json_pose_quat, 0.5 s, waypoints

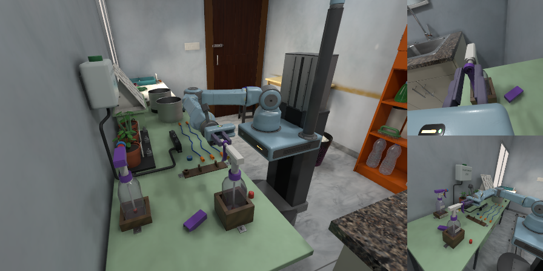R 504 366 234, 4 100 0, 100 -4 0, 20. Camera 715 845 523, -28 -85 -45, -94 33 -4
{"arm": {"position": [0.504, 0.366, 0.234], "rotation": [0.491, -0.507, -0.490, -0.511], "gripper": 0.020}}

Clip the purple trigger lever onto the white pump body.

{"arm": {"position": [0.504, 0.378, 0.235], "gripper": 0.000}}
